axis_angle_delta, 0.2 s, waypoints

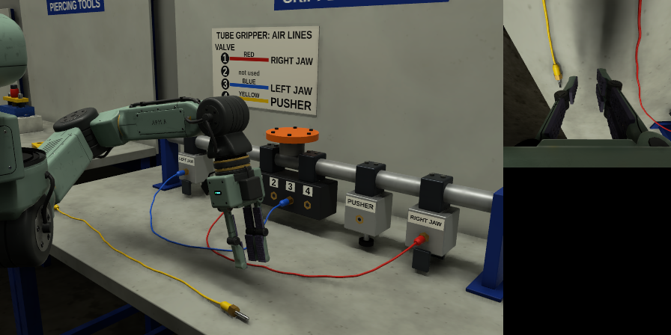R 560 -168 897, -1 -25 -97, 100 -5 0, 30. Base. Camera -12 -702 1263, 71 65 -26, 68 -74 0

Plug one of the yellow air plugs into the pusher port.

position: -0.2 -0.5 -0.1; rotation: -0.59 0.14 -0.80 0.7
base: 0.0 0.0 0.0
